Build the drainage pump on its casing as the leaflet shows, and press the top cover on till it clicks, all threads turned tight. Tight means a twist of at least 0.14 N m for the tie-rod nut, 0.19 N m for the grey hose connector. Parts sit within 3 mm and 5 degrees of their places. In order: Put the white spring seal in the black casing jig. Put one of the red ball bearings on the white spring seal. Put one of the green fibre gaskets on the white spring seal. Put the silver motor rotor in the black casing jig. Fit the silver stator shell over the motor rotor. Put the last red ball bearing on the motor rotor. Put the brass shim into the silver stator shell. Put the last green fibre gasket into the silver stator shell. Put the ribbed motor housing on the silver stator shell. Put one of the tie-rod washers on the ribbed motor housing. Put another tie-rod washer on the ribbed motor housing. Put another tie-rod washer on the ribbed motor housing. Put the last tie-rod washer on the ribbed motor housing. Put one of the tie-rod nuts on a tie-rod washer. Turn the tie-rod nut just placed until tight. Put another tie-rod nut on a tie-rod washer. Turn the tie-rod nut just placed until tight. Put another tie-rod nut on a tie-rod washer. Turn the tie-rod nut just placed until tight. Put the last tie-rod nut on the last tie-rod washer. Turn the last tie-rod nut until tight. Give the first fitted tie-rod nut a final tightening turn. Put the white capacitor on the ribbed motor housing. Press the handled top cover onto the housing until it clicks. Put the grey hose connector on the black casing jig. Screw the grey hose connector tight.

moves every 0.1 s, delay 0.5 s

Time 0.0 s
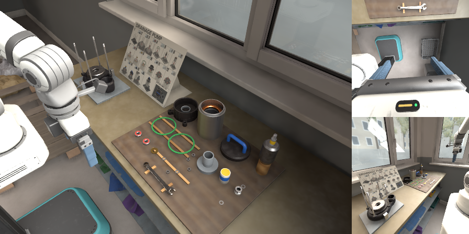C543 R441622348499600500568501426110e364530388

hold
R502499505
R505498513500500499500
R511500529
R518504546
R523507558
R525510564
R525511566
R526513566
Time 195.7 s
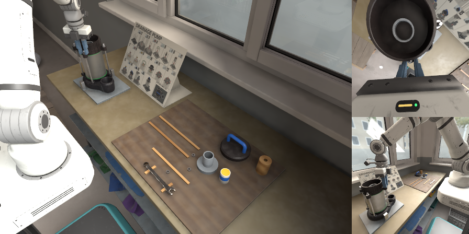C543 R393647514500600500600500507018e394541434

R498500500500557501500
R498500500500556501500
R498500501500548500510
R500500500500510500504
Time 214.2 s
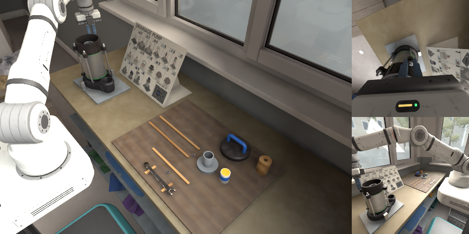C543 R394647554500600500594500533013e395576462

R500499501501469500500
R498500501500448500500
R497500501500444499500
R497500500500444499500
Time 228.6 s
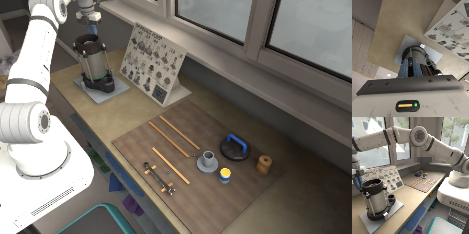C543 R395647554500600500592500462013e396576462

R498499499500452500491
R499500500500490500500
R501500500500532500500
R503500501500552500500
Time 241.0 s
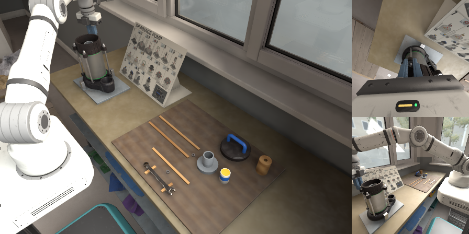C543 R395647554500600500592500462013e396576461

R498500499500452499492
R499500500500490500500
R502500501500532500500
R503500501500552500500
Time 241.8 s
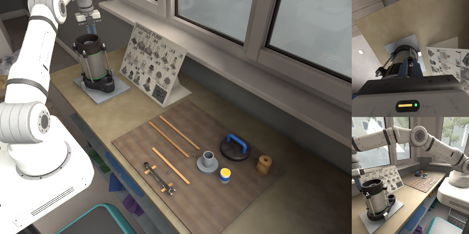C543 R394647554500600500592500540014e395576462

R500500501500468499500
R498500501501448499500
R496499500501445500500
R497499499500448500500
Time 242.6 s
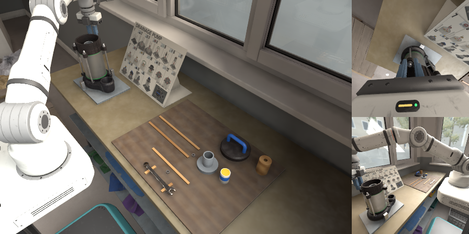C543 R395648554500600500599500485018e395576462

hold
R500500500500500500489
hold
hold
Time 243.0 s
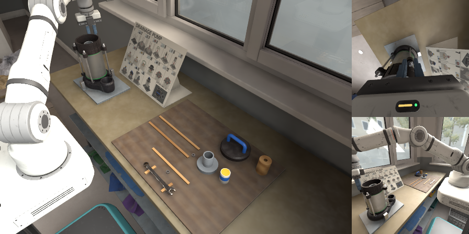C543 R394647554500600500588500548018e395576462

hold
R501500500500502500500
R501500500500510500500
R502500500500520500500
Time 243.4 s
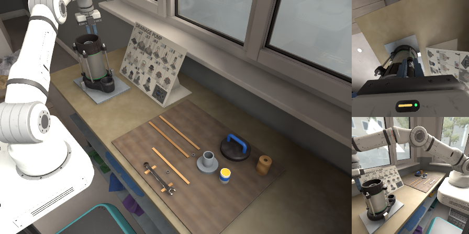C543 R394647554500600500588500548017e395576462

R502500500500524500500
R502500500500525500500
R502500500500525500500
R502500500500525500500
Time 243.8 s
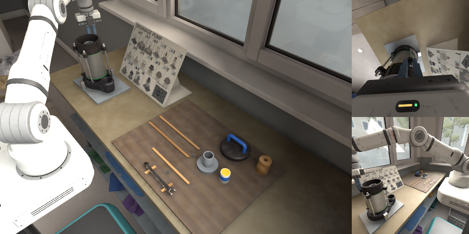C543 R394647554500600500590500543013e395576462

R502500500500525500500
R502500500500525501500
R502500499500525501500
R502499499500525500500
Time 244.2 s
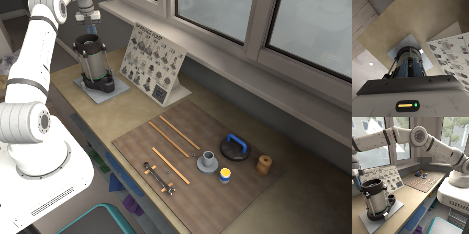C543 R395647554500600500599500512013e395576462

R502499499500525500500
R502499499500524500510
R502499499500515500504
hold
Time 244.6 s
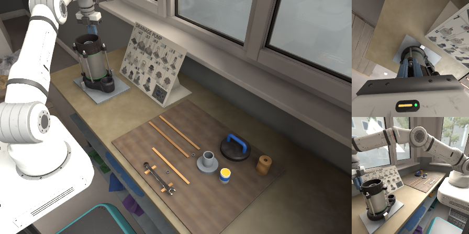C543 R395647554500600500597500475013e395576462

R500500500500501500500
R499500500500497500500
R499500500500479500500
R498500500500460499500
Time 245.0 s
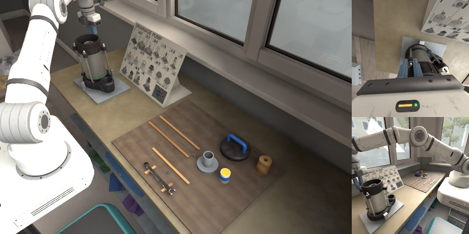C543 R396647554500600500583500444013e396575461

R498500500500452499500
R497500500500451500500
R498499500500450500500
R498499500500453499490
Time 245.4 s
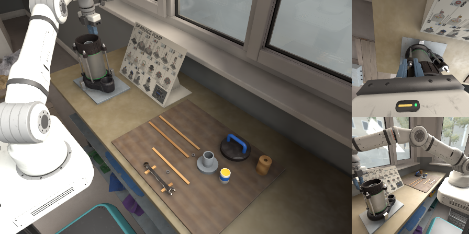C543 R396647554500600500585500447017e396575461

R498500499500471499500
R500500499500489500500
hold
R501500500500502500500
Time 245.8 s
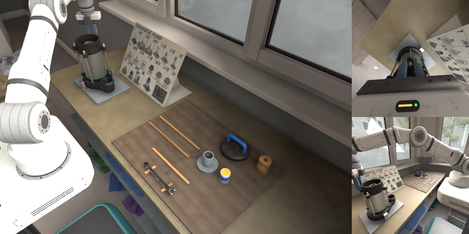C543 R395647554500600500599500514017e395576462

R501500500500511500500
R502500500500519500500
R502500500500518500500
R502500500500513500500
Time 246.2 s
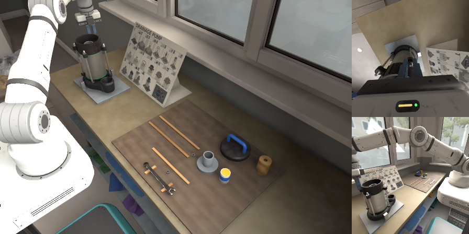C543 R394647554500600500587500549013e395576462

R501500500500510500500
R500500500500499500500
hold
hold
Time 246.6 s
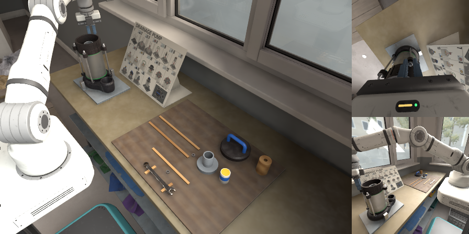C543 R394647554500600500595500530013e395576462

hold
hold
R501499500500505500500
R501499499500509500500
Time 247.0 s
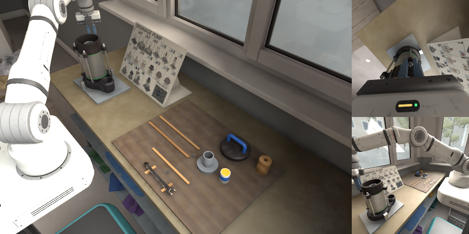C543 R394647554500600500596500528013e395576462

R501499499500511500500
R501499499500511500500
R501499499500507500500
hold
hold
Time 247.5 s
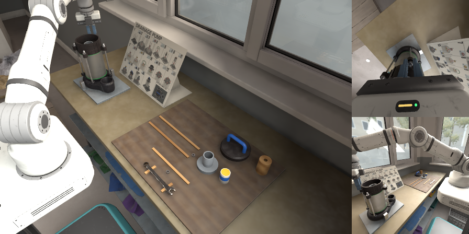C543 R394647554500600500598500522013e395576462

R501499499500501500510
R501499499500501500505
hold
hold
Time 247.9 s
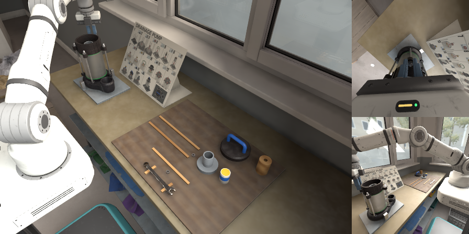C543 R395647554500600500599500513013e395576462

hold
hold
hold
hold
R499492500
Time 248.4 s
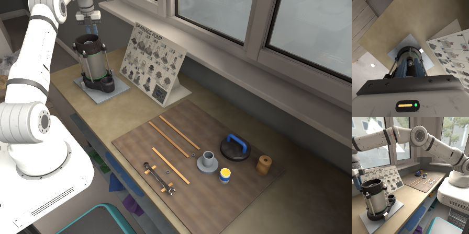C543 R395647554500600500599500512018e395575461

R500482499500500500504
R502470496500501500500
R505463491500503500500
R513466477500506500500
R521475463500509500500
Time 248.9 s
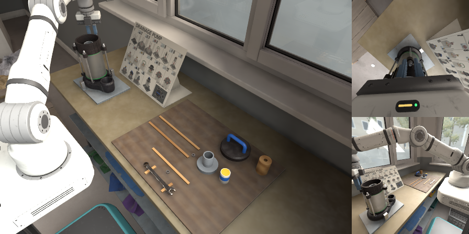C543 R395646554500600500599500512018e395575461

R528486451500511500500
R531497446500513500500
R532505445499514500500
R531510444499514500500
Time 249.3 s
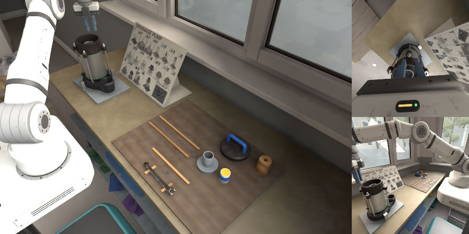C543 R396634551500600500600500509022e396571459

R531513444499513500500
R531515445499513500500
R531516446499514500500
R531518446499514500500
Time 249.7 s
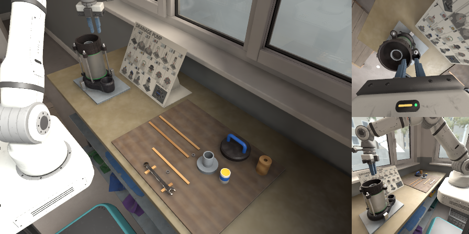C543 R410630527500600501599500489022e402545438

R531519446500513500500
R531519446500513500500
R531520447499513499500
R530521447499513499500
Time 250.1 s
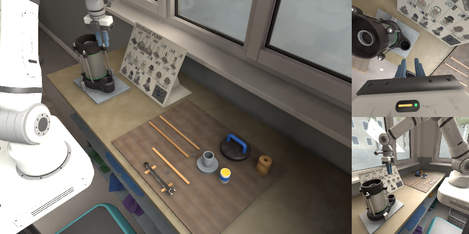C543 R421636506500600500596500472022e405536426

R530522448499513500500
R530522447499513500500
R530523448500513499500
R530524448500513499500
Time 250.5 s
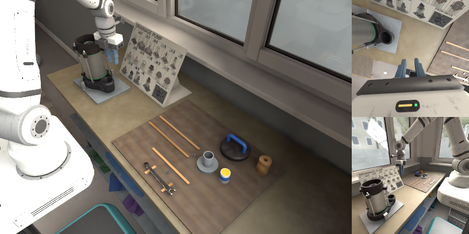C543 R435644483499600501588501453022e409530413

R531524448499512500500
R531524448499512500500
R530525448499513499500
R530525448499513499500
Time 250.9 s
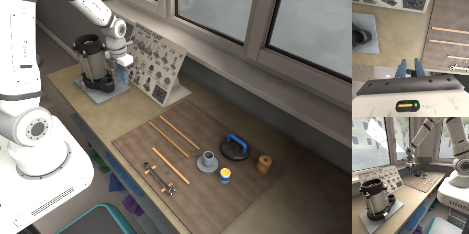C543 R447653460500600500577501437022e414527405

R531526448499513500500
R531527448500512500500
R530527448500512499500
R530527448499513499500
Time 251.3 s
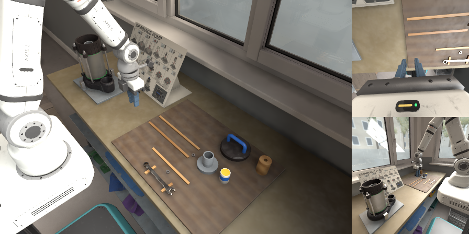C543 R460664437499600500564501423022e422527400

R530527449499513499500
R530527451499512500500
R527525456499510500500
R522522464499508499500
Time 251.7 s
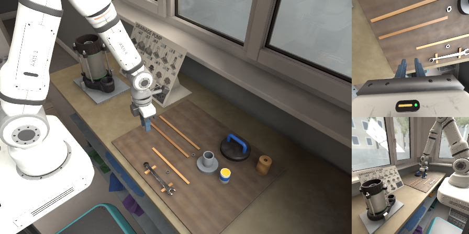C543 R474677412500600501546501411022e440533394

R516516476500506499500
R509510486500504500500
R505505493
hold
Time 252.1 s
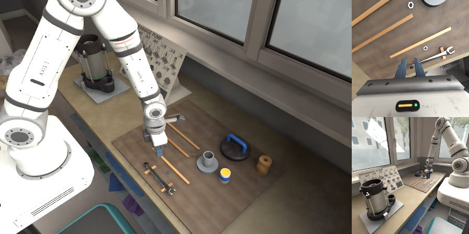C543 R484687393499600500531501405022e453539387

hold
hold
R500506501
R501512502500499500500
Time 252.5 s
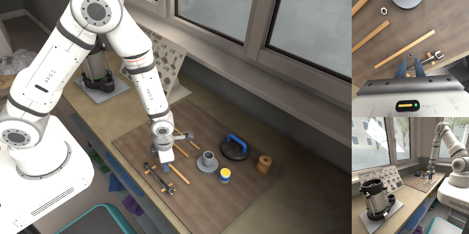C543 R490693384499600501524501403022e462545380

R502516502
R501516501
R500513500
R500508500
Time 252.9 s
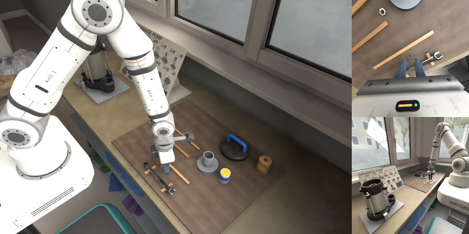C543 R490693384500600500524500403022e462545380

R500503500
R500501500500499499487
hold
R500502500500500500500
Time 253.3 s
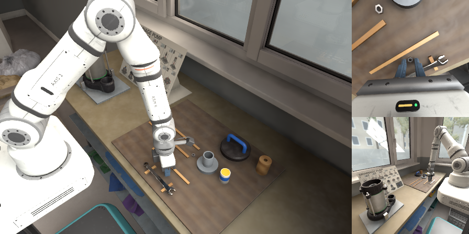C543 R490700384500600500525500403022e468551381

hold
hold
hold
R499493501
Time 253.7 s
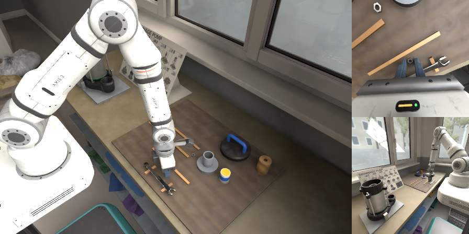C543 R490701384500600500525500403013e469551381

R496484504
R485472513500499500500
R472464524
R461462534500499500500
R456464539500498500500
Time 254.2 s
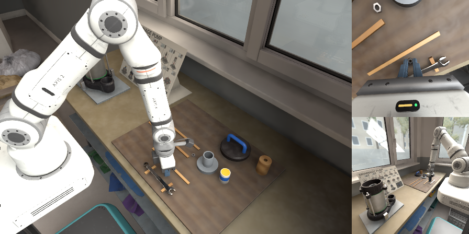C543 R490701384500600500525500403013e468551381

R454467542
R454469544501498501500
R454471545501498501500
R454472546501498501500
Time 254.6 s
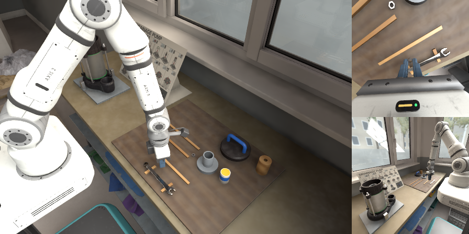C543 R482688392501600500526500403013e452538387

R453473548501498501500
R454474549501498501500
R455475550501498502500
R456475551501498502500
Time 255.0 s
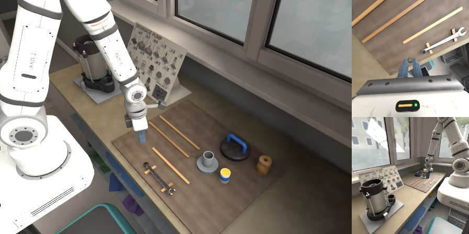C543 R465676407501600499528499404013e435530392

R456476551500498501500
R457477552500498501500
R458477553501498501500
R459478554501497501500
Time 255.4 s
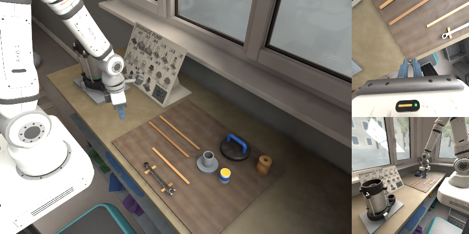C543 R446664427501600499531499405013e415524393

R459479555
R459480556500498501500
R461480557500498501500
R462481558501498501500
